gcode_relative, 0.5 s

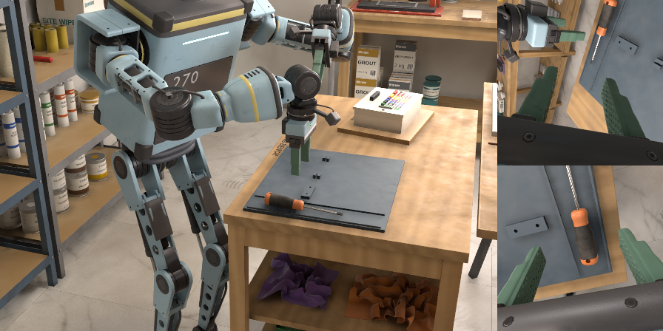R 530 -61 988, 2 -1 -100, 40 -92 2, 77. L 413 143 1136, 39 -69 -61, -29 53 -79, 47. Base. Camera 1457 -1217 1678, -62 65 -43, 73 69 -1

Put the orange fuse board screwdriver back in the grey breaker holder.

T1 G91 G1 X0.1 Y0.4 Z4.8 A-0.2 B0.1 C0.1 S77.2
